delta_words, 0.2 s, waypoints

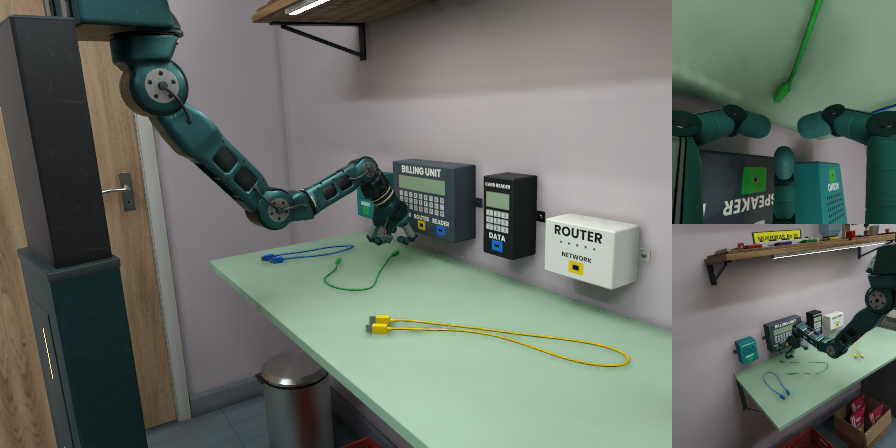R 135 365 1400, 11 78 62, -78 -31 53, 27, tips 0 -22 137, 19 11 136, -19 11 137. Base. Camera 420, -1 22 98, 100 6 0

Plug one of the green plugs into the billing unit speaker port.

R right 2 down 9 away 7 close 1t500500500i500500500m500500500 B500500500
